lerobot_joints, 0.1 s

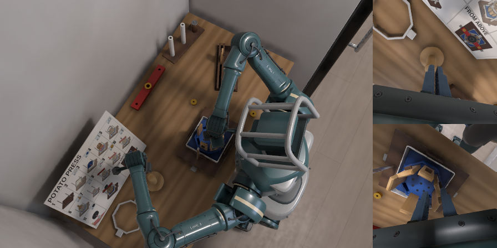R joints 130 9 -105 123 -58 65 59, 253 15 162, 0 0 -100, -67 74 0, 24. L joints 127 53 -126 106 -70 81 75, 439 273 151, -1 1 -100, 51 -86 -1, 5. Torso joints 338. Base. Camera 97 436 1607, 19 -28 -94, -87 -50 -3
{"right_j1.pos": 130.1, "right_j2.pos": 8.9, "right_j3.pos": -104.7, "right_j4.pos": 122.8, "right_j5.pos": -57.8, "right_j6.pos": 65.0, "right_j7.pos": 59.0, "right_grip.pos": 22, "left_j1.pos": 126.9, "left_j2.pos": 52.8, "left_j3.pos": -125.5, "left_j4.pos": 105.9, "left_j5.pos": -70.3, "left_j6.pos": 80.8, "left_j7.pos": 75.1, "left_grip.pos": 4, "t1.pos": 338.4, "forward.pos": 0.0, "left.pos": 0.0, "turn_left.pos": 0.0}

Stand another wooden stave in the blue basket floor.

{"right_j1.pos": 131.7, "right_j2.pos": 16.0, "right_j3.pos": -107.0, "right_j4.pos": 123.5, "right_j5.pos": -56.5, "right_j6.pos": 67.3, "right_j7.pos": 60.6, "right_grip.pos": 23, "left_j1.pos": 126.9, "left_j2.pos": 52.7, "left_j3.pos": -125.5, "left_j4.pos": 105.9, "left_j5.pos": -70.3, "left_j6.pos": 80.8, "left_j7.pos": 75.2, "left_grip.pos": 7, "t1.pos": 338.4, "forward.pos": -0.1, "left.pos": 0.0, "turn_left.pos": 0.0}
